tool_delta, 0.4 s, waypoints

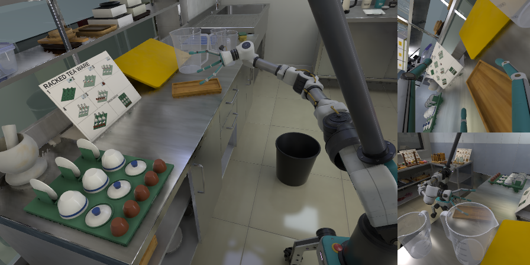R -54 512 1296, -96 25 -9, 25 97 2, 175, tips 0 -97 200, 83 48 199, -84 48 200. Base. Camera 1475, -5 59 81, 100 9 0

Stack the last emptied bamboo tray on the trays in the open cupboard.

R497549534499500500500i500500500m500500500 B500500500
